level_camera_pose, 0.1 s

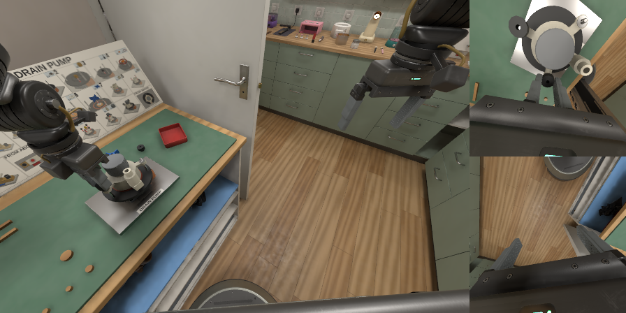R 296 236 313, 0 100 0, -100 0 -6, 110. L -325 359 239, 0 100 0, 96 0 -28, 23. Camera 1361, 0 74 67, 100 0 0
R574559328500600500400500494110 L419590310500600500596500472023

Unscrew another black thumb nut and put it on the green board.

L419589310500600500596500526019
